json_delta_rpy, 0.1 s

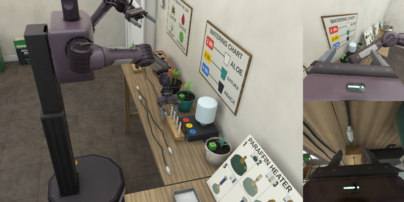R 520 -115 32, 0 -53 -85, 100 0 0, 72. L 445 158 488, 52 -81 -25, -84 -54 2, 110. Base. Camera 81 -1251 1000, 23 78 -58, 97 -26 3

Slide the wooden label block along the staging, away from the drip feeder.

{"right": {"position": {"x": 0.5, "y": -0.5, "z": 0.0}, "rotation": {"roll": -0.2, "pitch": -0.3, "yaw": 0.0}, "grip": 0.29}}
